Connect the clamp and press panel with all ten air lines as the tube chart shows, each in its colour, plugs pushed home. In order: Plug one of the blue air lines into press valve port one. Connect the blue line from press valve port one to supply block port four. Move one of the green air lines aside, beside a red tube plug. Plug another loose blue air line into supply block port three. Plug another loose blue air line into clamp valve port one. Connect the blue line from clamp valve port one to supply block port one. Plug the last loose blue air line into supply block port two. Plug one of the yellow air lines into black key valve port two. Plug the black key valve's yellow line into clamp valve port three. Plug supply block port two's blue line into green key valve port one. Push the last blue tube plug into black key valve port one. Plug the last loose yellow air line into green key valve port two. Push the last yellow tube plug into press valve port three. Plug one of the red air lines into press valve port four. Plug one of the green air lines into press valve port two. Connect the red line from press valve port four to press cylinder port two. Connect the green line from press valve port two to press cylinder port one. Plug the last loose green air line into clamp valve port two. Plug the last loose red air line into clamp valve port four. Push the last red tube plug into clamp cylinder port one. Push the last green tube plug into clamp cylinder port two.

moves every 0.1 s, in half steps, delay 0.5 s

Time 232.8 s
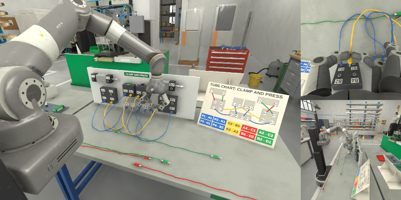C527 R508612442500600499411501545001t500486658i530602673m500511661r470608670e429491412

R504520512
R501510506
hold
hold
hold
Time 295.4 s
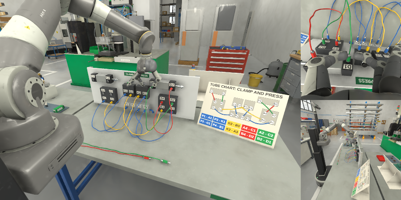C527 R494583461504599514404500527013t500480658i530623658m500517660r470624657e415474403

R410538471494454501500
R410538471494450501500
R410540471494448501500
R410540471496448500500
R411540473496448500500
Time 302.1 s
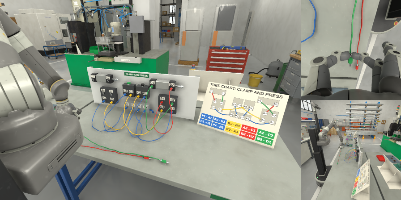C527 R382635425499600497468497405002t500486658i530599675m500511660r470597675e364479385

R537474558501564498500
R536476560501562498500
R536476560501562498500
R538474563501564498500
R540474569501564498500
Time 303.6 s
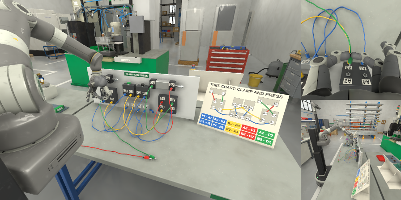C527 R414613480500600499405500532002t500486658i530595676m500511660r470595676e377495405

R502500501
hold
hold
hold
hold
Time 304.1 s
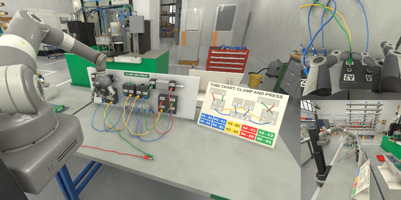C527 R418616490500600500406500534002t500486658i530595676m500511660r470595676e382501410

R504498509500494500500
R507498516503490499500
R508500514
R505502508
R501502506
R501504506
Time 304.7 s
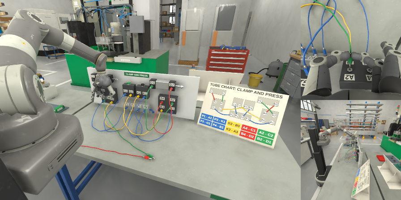C527 R418616490500600500406500534002t500486658i530595676m500511660r470595676e382501410

R503502507
R503498507
R500494507508498498500
R498490508517496496500
hold
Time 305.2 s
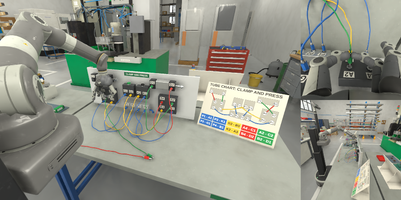C527 R419617493500600501405500530002t500486658i530595676m500511660r470595676e384503411

R499494506506498499500
hold
hold
hold
hold
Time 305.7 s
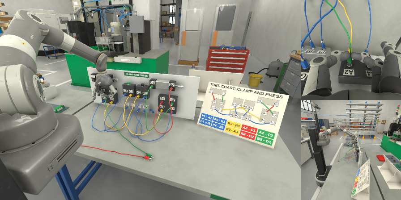C527 R420616494502600507404500529002t500485659i530595676m500511660r470595676e382502410

hold
R499496509503500499500
R502496513506498499500
R502494515508498498500
R502496515508498498500
R503494518
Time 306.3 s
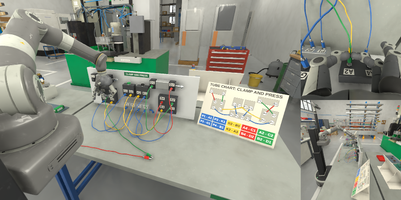C527 R420616494502600508404500528002t500485659i530595676m500511660r470595676e381501409

R504492524
R507490528
R507488530
R505492526
R503494525
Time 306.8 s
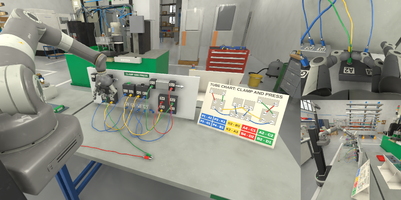C527 R420616495503599512404500528002t500485659i530595676m500511660r470595676e380501409

R504496524
R505496522
R502494515
R500494507
R497496501
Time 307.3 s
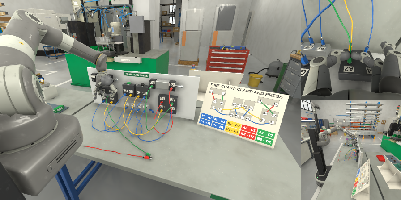C527 R421616497504599512404500528002t500485659i530595676m500511660r470595676e381502410

R497496498
R497496498
hold
hold
Rt500508495m500488493
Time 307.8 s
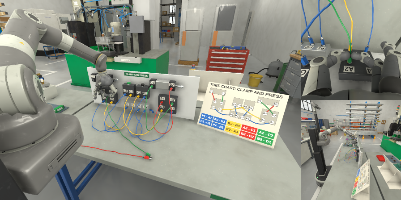C527 R421616497504599513404500528002t500485659i530595676m500511660r470595676e380501409

Rt500500499m500499500
Rt500498500m500502500
Rt500497500m500503500
Rt500496500m500505500
Rt500495500i500508496m500506500r500509496
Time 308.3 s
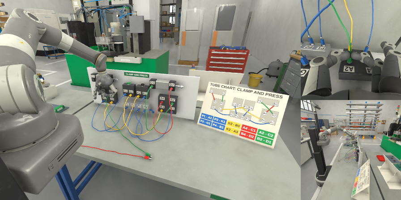C527 R421616497504599513404500528002t500485659i530595676m500510660r470595676e380500409

Rt500497500i500519490r500519490
Rt500499499i500520488r500519489
Ri500515490r500515490
Ri500510492r500510492
R499492497i500508493r500509493
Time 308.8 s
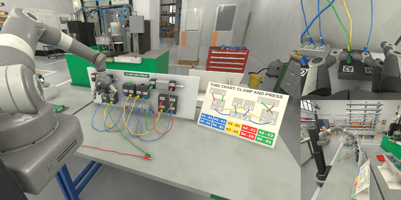C527 R420615496504599514404500527007t500482659i530595676m500513660r470595676e380500408

R498478492i500506495
R492466479
R486464458r500505496
R468474441500492500500
R453488427497478501500
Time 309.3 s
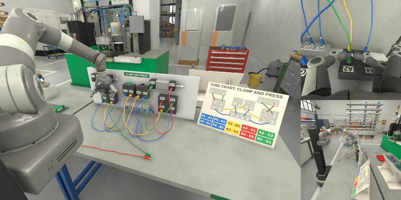C527 R420615496504599513404500527014t500480658i530620661m500518661r470619662e380500409

R442502422496462500500r500501499
R434512424494452501500
R432520428493444500500
R434524431493440500500
R435526434493438500500
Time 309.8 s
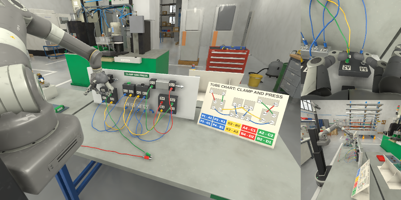C527 R416608488503599514403499525014t500480658i530625657m500518661r470624658e375491402

R437524438494436499500
R438524441494436499500
R438526441494438499500
R437528438494438499500
R435528437495438497500
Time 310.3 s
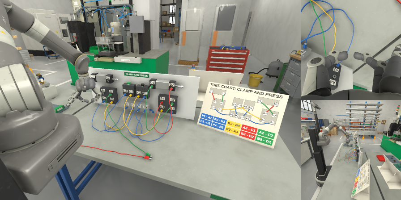C527 R396612465496600509404499472014t500480658i530624657m500518661r470625657e369481391

R430528434495438497500
R429530433495444497500
R430530434497452498500
R432532435499464497500
R435532437499478497500
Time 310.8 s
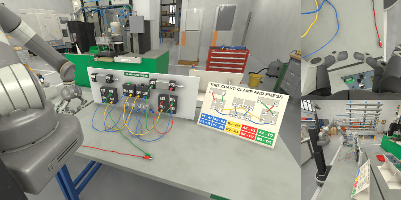C527 R379620448496600501437498422014t500480658i530624657m500518661r470625657e364478384

R444530447
R458530458
R475532473499500502500
R486526484
R495514497
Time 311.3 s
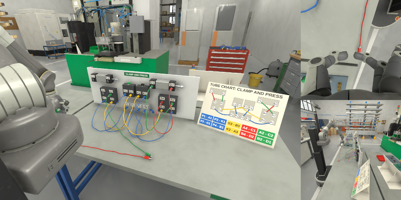C527 R360628430499600497478497403014t500480658i530624657m500518661r470625657e355479375

hold
R500500500
hold
hold
hold
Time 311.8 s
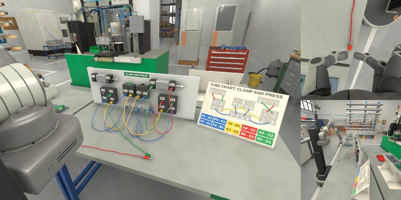C527 R351636422500600497480497402014t500480658i530624657m500518661r470625657e349483371

hold
R511520497500502500500
R518544497500504500500
R517556499
R508554498500502500500
R503542499
R500530500
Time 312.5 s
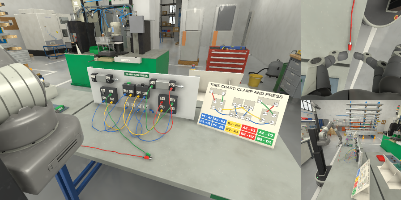C527 R351637422499600497480496402014t500480658i530624657m500518661r470625657e349484372

R500516500
R500506500
hold
hold
hold
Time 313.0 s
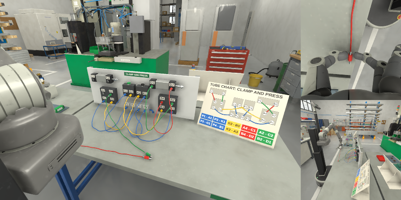C527 R354650421500600496477496403014t500480658i530624657m500518661r470625657e348492379

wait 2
Rt500505500m500494499
hold
Rm500495500
Rt500504500m500495500
Rt500501499m500497498
Rt500506496i500497502m500489493r500496504
Rt500510492i500493506m500482488r500493506
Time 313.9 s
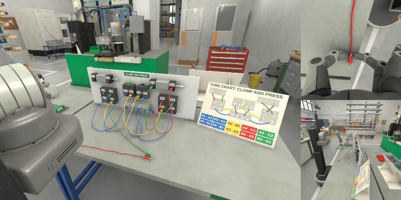C527 R354652421499600496477496403014t500480658i530624657m500517660r470625657e348494380

Rt500512491i500493506m500481487r500493506
R501496498t500514492i500492506m500479487r500492506
R501488498i500492506r500492506
R500472500i500492506r500492506
R502458501i500492505r500492505
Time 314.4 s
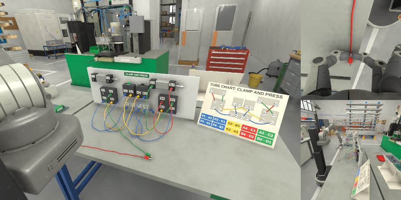C527 R354652421499600497477496403003t500484658i530623658m500511659r470624658e348494380

R508444510500508500500r500492505
R520432529500520500500
R535432550500534500500i500495503r500494504
R547444569500550500500i500493503
R553454577501560498500
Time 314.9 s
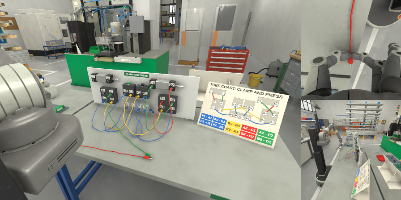C527 R354649421499600497477497403002t500486658i530612667m500511660r470612667e348492379

R553462577501564498500i500496502r500500499
R551468574501566498500i500496502r500502499
R548470571501568498500i500496502r500500499
R546472570501568498500r500498501
R549474570501566498500
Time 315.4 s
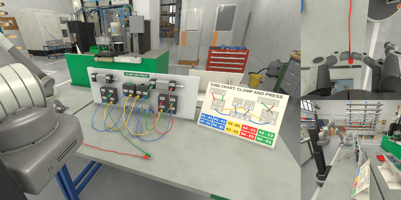C527 R361632431498600498453497412002t500486658i530602673m500511660r470602674e353483377

R549474573501566498500r500497501
R552474576501568498500
R554472580501566498500
R556472584500562500500r500497501
R555478586500550500500
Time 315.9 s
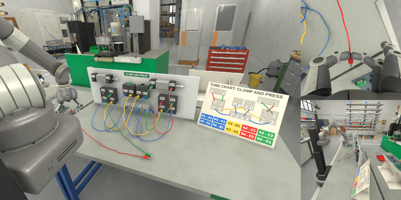C527 R375623452499600499410498457002t500486658i530595676m500511660r470601674e357485384

R554484585500534500500
R543494576501518498500
R534506563
R524514550502500501500
R516514535
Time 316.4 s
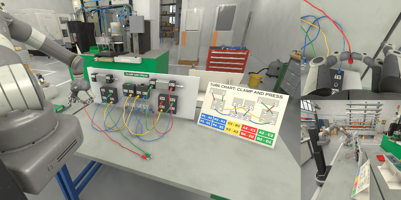C527 R389615473500600500402500518002t500486658i530595676m500511660r470597675e364492395

R508512521
R503506511
hold
hold
hold
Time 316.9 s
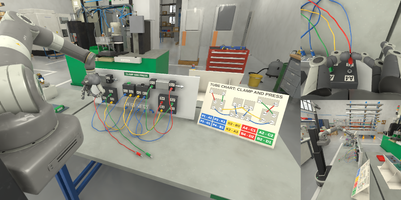C527 R400615493500600499406500534002t500486658i530595676m500511660r470595676e375503407

hold
hold
hold
R504502509501504498500
R507504519503506499500
R508506517
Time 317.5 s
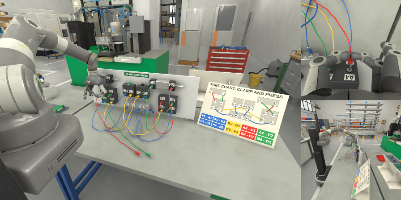C527 R402616496500600500406500534002t500486658i530595676m500511660r470595676e377506409

R505504510
R501502506
R501502506
R503502507
R503498507501498498500
R500490507509494496500
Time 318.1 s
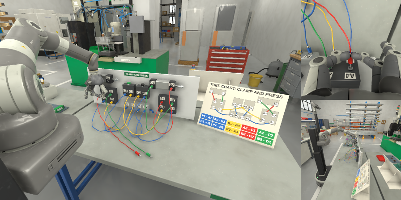C527 R403617499500600501407500537002t500486658i530595676m500511660r470595676e379508411

R498484508517488496500
R499484506512490496500
hold
hold
hold
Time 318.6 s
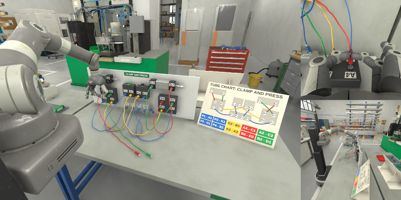C527 R404618500501600501407500536002t500486658i530595676m500511660r470595676e380510412

R501496506
hold
hold
R502496508504500500500
R503496511506498499500
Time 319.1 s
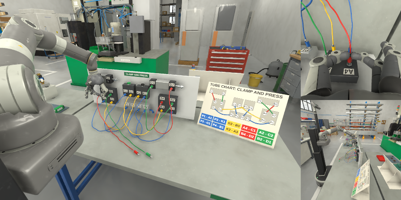C527 R403616501503600508405500531002t500485659i530595676m500510660r470595676e376506409

R506496513507494497500
R506496513508494498500
R507492516t500515489m500480487
R508490521
R510490525503500499500
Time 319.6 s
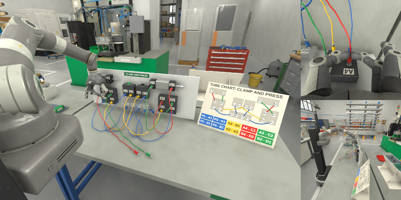C527 R403616501503600509405500531002t500484659i530595676m500510660r470595676e375506409

R511488528
R508492521
R506494520
R508494521
R510496518
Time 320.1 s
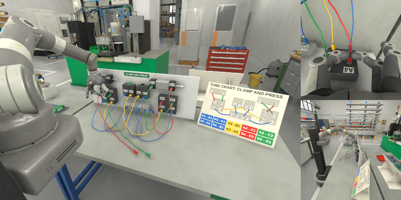C527 R404616502504599512404500528002t500484659i530595676m500510660r470595676e375506408

R507496511
R502496504
R500496500
R499496494
hold
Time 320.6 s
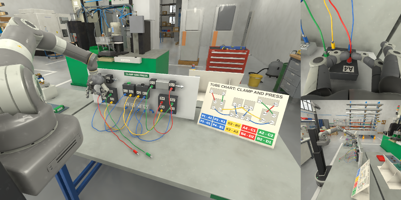C527 R404616503504599512404500528003t500484659i530595676m500510660r470595676e376507409

hold
R499498497t500511492m500484490
R498494499t500504498m500494497
R497482493t500499500m500501500
R495468485t500498500m500502500
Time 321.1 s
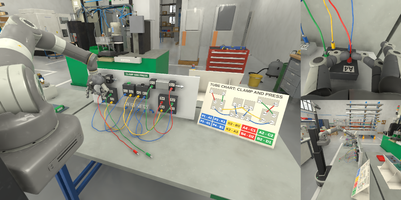C527 R404616503504599513404500528003t500484660i530595676m500510660r470595676e374506408

R489458465t500497499m500504500
R486462442t500496499i500512494m500506500r500512494
R496474418498512499500i500519489m500505500r500520489
R513486402497526501500t500499498i500519489r500520488
R528500397496538502500t500500499i500516489r500516489
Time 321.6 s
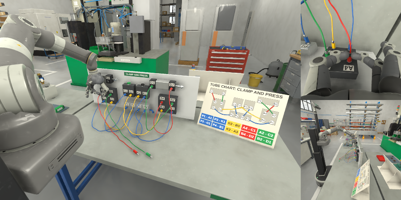C527 R404614502504599513404500528004t500483660i530595676m500510660r470595676e374505408

R540510400496548502500i500511491r500511492
R546518402496558502500r500507494
R549520405496564502500i500505496
R551520409495566504500
R552520412495566504500r500503497
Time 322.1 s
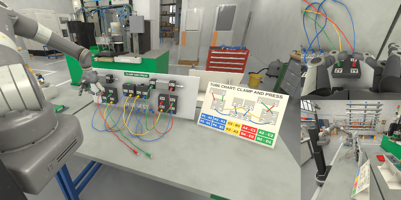C527 R403607482505599513408499540013t500480658i530615665m500517660r470615665e366491396

R553520417498566503500i500505496
R554520420498566503500
R557520422497566505500i500502498
R560522424500566504500
R564524422500568504500
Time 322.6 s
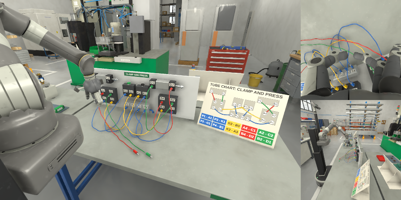C527 R415611458507599508441498580014t500480658i530621661m500517660r470622659e363484388

R567522421500566504500
R572522425502564504500
R575524424502562504500
R578526426502554504500
R582526431502546501500e570518547
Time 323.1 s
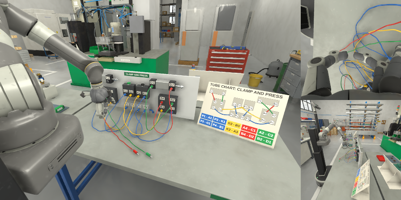C527 R432618433505600503508497600014t500480658i530625657m500517660r470622659e367482390

R585526437502534501500e571528548
R586526445500520500500e577534547
R580528450500510500500e575536542
R567528459e568538535
R547532473e549538528
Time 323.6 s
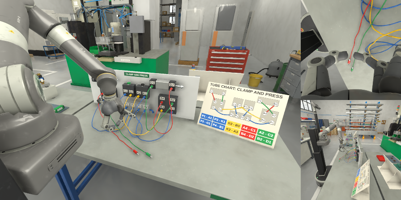C527 R453624412503600503561496579014t500480658i530625657m500517660r470622659e383482400

R527534486e531536522
R510522495
R501508498
hold
hold
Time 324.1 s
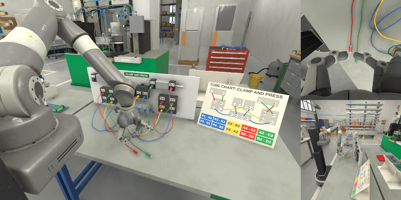C527 R473632399502600503572497569014t500480658i530625657m500517660r470622659e403491412

hold
hold
hold
R494522506500498500500
R488544509
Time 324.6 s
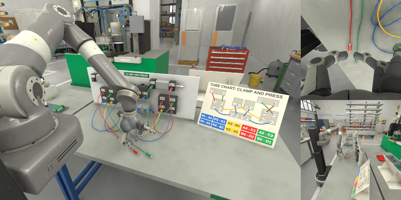C527 R476636398503600503572496569014t500480658i530625657m500517660r470622659e408496415

R490554508498498499500e500546516
R494554506500496500500e501550517
R496544502
R500530500
R501516498
R500506500
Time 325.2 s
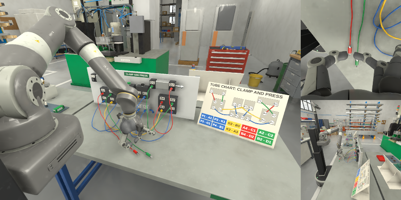C527 R475640398503600503571496570014t500480658i530625657m500517660r470622659e408500416

hold
hold
hold
hold
hold
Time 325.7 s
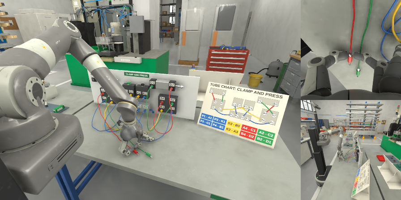C527 R474651399502600502570497571014t500480658i530625657m500517660r470622659e410509419

Rt500505500m500495500r500503497
hold
Rt500505500m500495500
Rt500504500m500495500r500503497
Rt500501500m500498500
Rt500503497i500497503m500494496r500502498
R500496500i500494505m500494496r500499500
R500488500t500505497i500493506m500492496r500498502
R500472500i500492506m500491496r500496503
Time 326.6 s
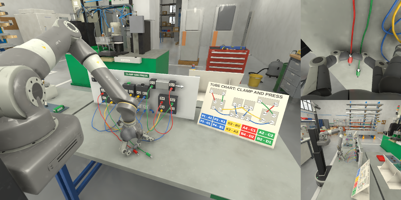C527 R474652399503600503570496571005t500484658i530625657m500512660r470622660e410509419

R500456500t500506497i500492506r500496503e488464488
R500438500t500507496i500492506m500490494r500496503e481450481
R496420502i500492505m500489494r500497502e476432471
R485408512t500508496i500492505e461420460
R471408529i500493504m500488493e444420449
